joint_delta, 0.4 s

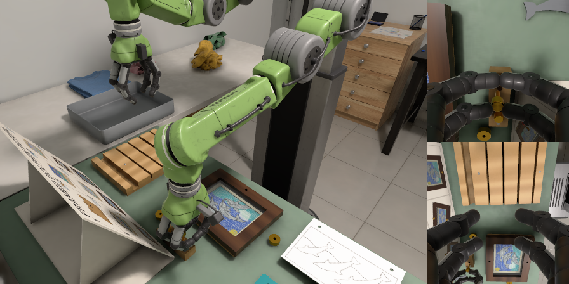R joints -7 -22 88 47 117 152 -56, 478 -145 261, -1 0 -100, -100 1 1, 38, tips 18 -27 146, 18 27 146, -18 27 146, -18 -27 147. L joints -5 20 38 23 151 97 -25, 597 156 59, 0 0 -100, 100 0 0, 0, tips 19 8 130, 18 -5 130, -18 -13 130, -18 13 130. Torso joints 806. Base. Camera 866 480 610, -60 -56 -58, -68 73 0

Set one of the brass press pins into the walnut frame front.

Rt500500500i500500500m500500500r500500500 L491352621570473561482500t500499499i500502499m500504498r500497498 B500500500
